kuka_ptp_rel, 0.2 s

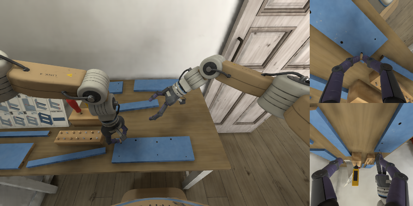R joints 76 17 -79 68 -57 15 -41, 468 0 138, -1 71 -70, -100 -1 0, 94, tips 0 -56 146, 0 55 146. L joints 94 15 -112 101 -68 0 128, 356 146 61, -1 0 -100, -68 73 0, 3, tips 0 10 146, 0 -10 146. Torso joints 522. Base. Camera 100 -3 589, 66 -2 -75, -4 -100 0

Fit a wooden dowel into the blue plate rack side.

R: GRIP(94.2)
L: PTP_REL {A1 -1.18, A2 1.86, A3 -0.16, A4 -0.06, A5 1.87, A6 -0.61, A7 -1.99}
L: GRIP(0.0)
